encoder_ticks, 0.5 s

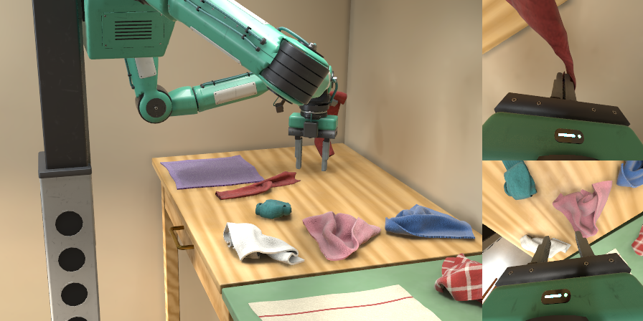R joints 52 49 -84 113 59 -81 6, 453 -223 329, -2 -2 -100, 87 -50 -1, 51. L joints 8 2 -1 95 -4 -35 150, 703 259 368, 92 3 -39, 20 81 55, 2. Torso joints 885. Base. Camera -136 -1748 846, 25 92 -30, 97 -26 0
2640,2609,1097,3337,2715,1130,2112,51,2134,2069,2032,3124,2007,1654,3750,2,885,0,0,2048

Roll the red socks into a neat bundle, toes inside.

2640,2609,1097,3337,2716,1130,2112,51,2140,2036,2030,3137,2212,1582,3728,0,885,0,0,2048
